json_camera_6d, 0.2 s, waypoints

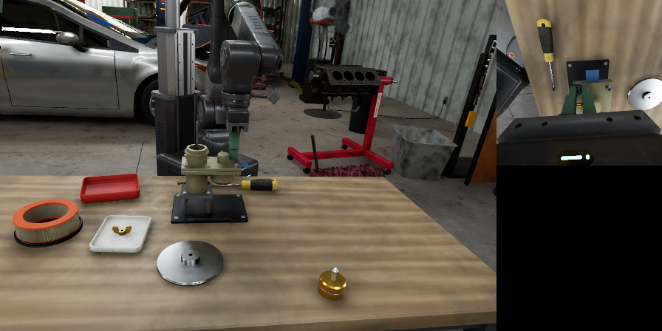R -37 -29 834, -7 92 39, 16 40 -90, 10. Base. Camera 439, 7 -92 -39
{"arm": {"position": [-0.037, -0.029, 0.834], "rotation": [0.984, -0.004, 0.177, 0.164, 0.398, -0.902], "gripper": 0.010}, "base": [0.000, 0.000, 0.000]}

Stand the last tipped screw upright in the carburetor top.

{"arm": {"position": [-0.033, -0.030, 0.832], "rotation": [0.998, 0.059, 0.030, 0.004, 0.394, -0.919], "gripper": 0.000}, "base": [0.000, 0.000, 0.000]}
